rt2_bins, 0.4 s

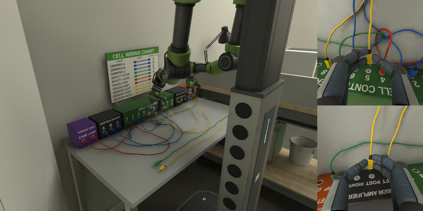R 455 -337 869, 5 10 -99, -3 99 10, 8, tips 0 -13 145, 12 13 146, -12 12 146. L 455 9 868, 5 -10 -99, 4 99 -10, 8, tips 0 12 144, 12 -13 146, -12 -12 146. Base. Camera -385 839 1397, 65 -66 -38, -72 -70 -2

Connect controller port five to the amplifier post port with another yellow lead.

0 131 128 118 128 129 141 255 128 128 128 128 128 128 128 129 128 131 128 118 127 128 118 255 128 128 128 128 128 128 128 128 128 128 128 128
